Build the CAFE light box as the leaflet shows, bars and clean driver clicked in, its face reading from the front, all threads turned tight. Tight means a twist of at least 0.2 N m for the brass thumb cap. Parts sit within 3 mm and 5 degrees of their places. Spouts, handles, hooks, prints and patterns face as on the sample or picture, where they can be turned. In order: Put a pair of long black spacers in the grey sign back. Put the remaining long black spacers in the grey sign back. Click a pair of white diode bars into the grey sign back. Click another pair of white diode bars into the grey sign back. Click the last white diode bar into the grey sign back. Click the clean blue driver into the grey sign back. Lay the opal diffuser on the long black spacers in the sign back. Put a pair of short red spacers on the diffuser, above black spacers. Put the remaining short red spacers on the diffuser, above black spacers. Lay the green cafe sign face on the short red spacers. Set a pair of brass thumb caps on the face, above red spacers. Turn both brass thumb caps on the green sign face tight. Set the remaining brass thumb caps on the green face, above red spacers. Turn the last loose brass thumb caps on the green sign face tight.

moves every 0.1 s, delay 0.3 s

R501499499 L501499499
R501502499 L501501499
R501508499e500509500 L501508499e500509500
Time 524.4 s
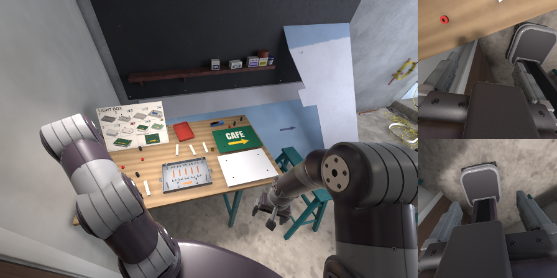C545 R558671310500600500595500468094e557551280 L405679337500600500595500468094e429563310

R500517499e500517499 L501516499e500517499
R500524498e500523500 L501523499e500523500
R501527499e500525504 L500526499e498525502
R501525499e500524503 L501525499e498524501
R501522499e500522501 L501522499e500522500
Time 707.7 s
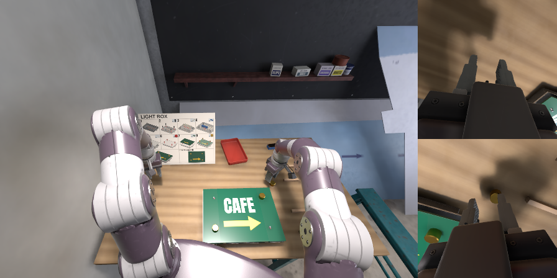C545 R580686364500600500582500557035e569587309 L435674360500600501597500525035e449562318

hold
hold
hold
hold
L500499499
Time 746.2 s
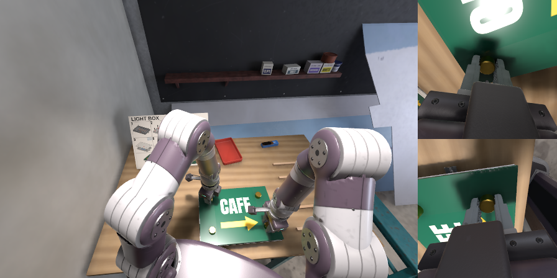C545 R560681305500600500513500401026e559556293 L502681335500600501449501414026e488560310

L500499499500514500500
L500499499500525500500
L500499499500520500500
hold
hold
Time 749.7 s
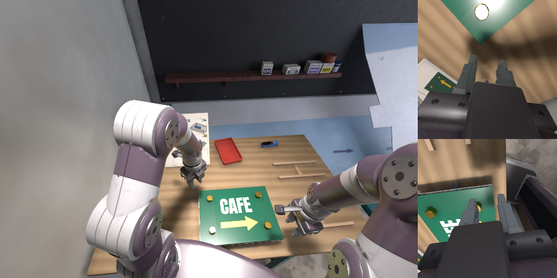C545 R575662297500600500513500401035e565542269 L486661342500600500428500430036e474549302

done
